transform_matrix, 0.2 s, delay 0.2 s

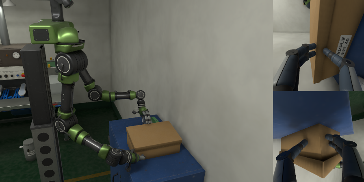R 423 -266 946, 51 70 -50, -81 59 0, 51, tips 0 -38 146, 12 26 146, -12 35 147. L 568 -69 1037, -1 -93 -38, 1 38 -93, 18, tips 0 21 144, 12 -14 146, -12 -14 145. Camera 74 -1264 1803, 30 88 -37, 95 -31 2
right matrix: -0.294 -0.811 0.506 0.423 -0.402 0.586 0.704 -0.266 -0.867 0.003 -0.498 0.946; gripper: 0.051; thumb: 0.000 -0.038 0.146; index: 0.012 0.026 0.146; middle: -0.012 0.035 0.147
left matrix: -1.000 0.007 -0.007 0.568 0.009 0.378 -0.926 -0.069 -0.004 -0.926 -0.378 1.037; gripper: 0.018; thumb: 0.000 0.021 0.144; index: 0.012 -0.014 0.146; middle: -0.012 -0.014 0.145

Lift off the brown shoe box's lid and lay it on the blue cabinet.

right matrix: -0.294 -0.812 0.505 0.423 -0.402 0.584 0.705 -0.265 -0.867 0.004 -0.498 0.946; gripper: 0.049; thumb: 0.000 -0.036 0.146; index: 0.012 0.025 0.146
left matrix: -1.000 0.008 -0.009 0.568 0.011 0.373 -0.928 -0.069 -0.005 -0.928 -0.374 1.069; gripper: 0.004; thumb: 0.000 0.013 0.142; index: 0.012 -0.009 0.144; middle: -0.012 -0.008 0.144
